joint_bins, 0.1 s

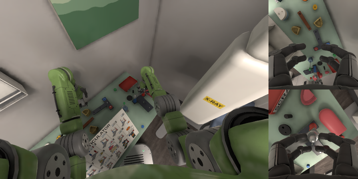R joints -5 10 65 6 30 -98 127, 581 -158 904, 0 0 -100, -4 -100 0, 28, tips 18 -22 130, 18 21 130, -18 12 127, -18 -12 127. L joints 14 -30 97 47 120 148 -66, 451 291 1063, 0 0 -100, 99 16 0, 37, tips 18 26 130, 18 -26 131, -18 -26 130, -18 26 130. Torso joints 823. Base. Head -7 56. Camera 105 -8 1658, 56 -7 -83, -12 -99 0

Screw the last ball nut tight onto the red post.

130 129 124 133 129 126 85 66 128 129 128 128 127 128 128 129 128 128 127 128 128 128 128 128 128 128 128 74 128 128 128 128 128 128 128 128 128 128 128 128 128 128 128 128 128 128
